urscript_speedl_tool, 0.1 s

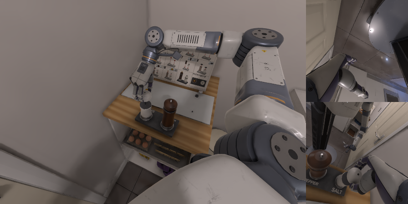R -35 379 397, 0 100 0, -57 0 -82, 48, tips 15 15 124, 24 78 125, 6 77 125, -10 42 56, -22 42 52. L -213 829 -155, 57 21 -80, 48 -87 12, 96, tips 15 12 123, 21 -106 124, 4 -106 125, -13 -107 122, -28 -104 102. Base. Head -37 47. Camera 1412, 0 73 68, 100 0 0

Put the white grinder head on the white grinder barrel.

speedl(in_tool([0.005, 0.008, 0.123, 0.00, 0.00, 0.00]), a=5) # right
rq_move(167) # right
set_thumb([0.000, 0.000, 0.000]) # right
set_index([0.000, 0.000, 0.000]) # right
set_middle([0.000, 0.000, 0.000]) # right
set_ring([0.000, 0.000, 0.000]) # right
set_little([0.000, 0.000, 0.000]) # right
speedl(in_tool([0.000, 0.000, 0.000, 0.00, 0.00, 0.00]), a=5) # left
rq_move(0) # left
set_thumb([0.000, 0.000, 0.000]) # left
set_index([0.000, 0.000, 0.000]) # left
set_middle([0.000, 0.000, 0.000]) # left
set_ring([0.000, 0.000, 0.000]) # left
set_little([0.000, 0.000, 0.000]) # left
set_base([0.000, 0.000, 0.00])
set_head([0.00, 0.00])
